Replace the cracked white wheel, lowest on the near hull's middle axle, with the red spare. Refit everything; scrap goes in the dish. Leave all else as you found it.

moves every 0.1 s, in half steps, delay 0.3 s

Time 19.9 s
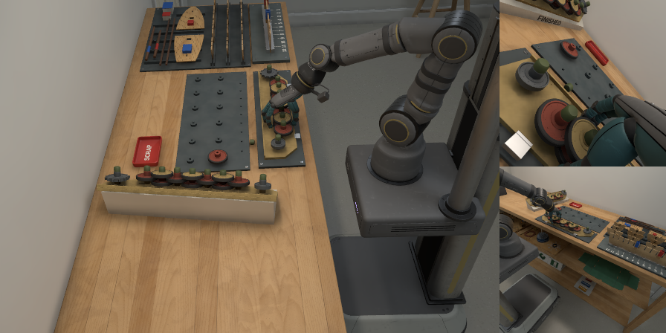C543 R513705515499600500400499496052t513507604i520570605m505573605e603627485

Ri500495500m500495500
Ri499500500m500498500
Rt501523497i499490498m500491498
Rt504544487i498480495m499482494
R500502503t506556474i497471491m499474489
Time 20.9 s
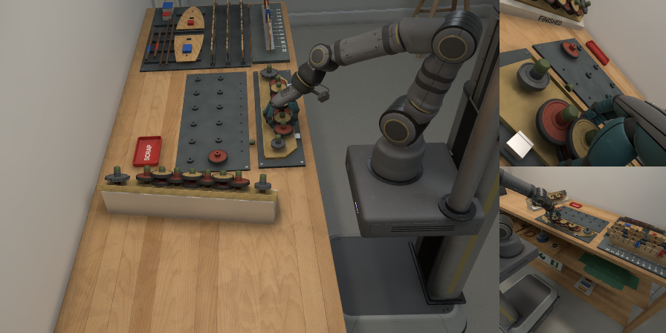C543 R514705515500600500400500496042t513511604i519565605m503566605e603627485

R498486504t500553472
Rt499553472i497470489
R498490501t501554472i490474491m499472487
hold
hold
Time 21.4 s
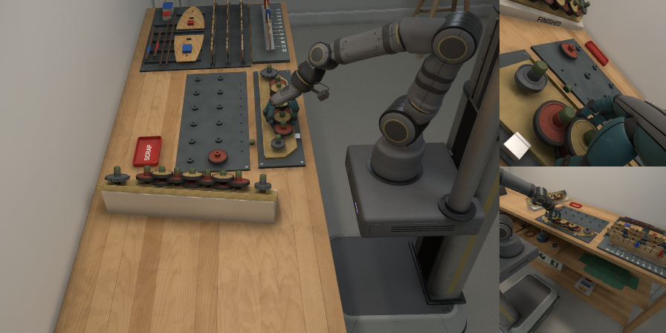C543 R513704515500600500400500496040t515511604i528560605m506566605e603627484

hold
R498500510
R498506510t507553472
R498508510
R496510511t505545482i495481494m493476491
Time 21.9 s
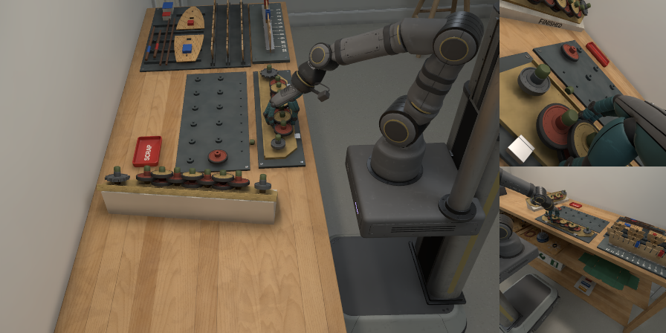C543 R514704514500600500400500496040t512511604i524561605m512566605e603627484

Rt501516498i498493499m497492499
Rt499500500i500501500m501500500
Rt497499500i500501500m502501500
Rt497499500i500501500m502502500
Rt497500499i500501500m501502500
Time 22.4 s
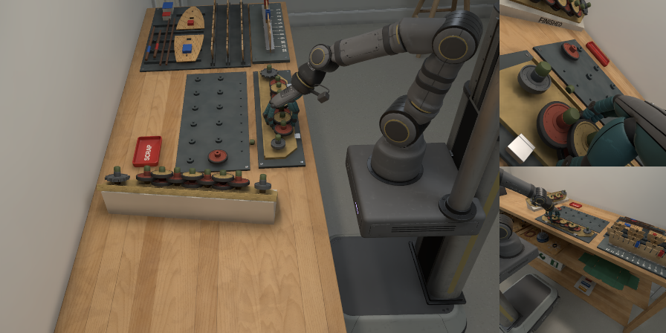C543 R513705514499600500400499496043t515509605i524562605m511566605e603627485

Rt497497499i499505500m500506500
Rt498494499i497511500m499512500
Rt499492500i497516500m495517500
Rt500496500i497515499m492516499
Rt501500500i497505499m491512499
